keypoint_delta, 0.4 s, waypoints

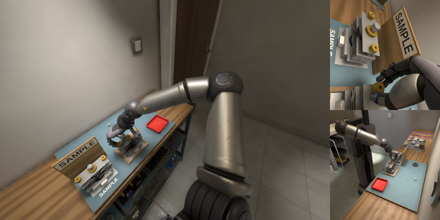R -201 460 290, 1 100 0, -98 1 -19, 16, tips 13 25 104, 20 53 105, 5 54 106, -8 34 55. Base. Camera 583, 0 67 74, 100 0 0

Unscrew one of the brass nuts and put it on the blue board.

R499501502479500508523500490t500504499i500499499m500498499r500500497 B500500500
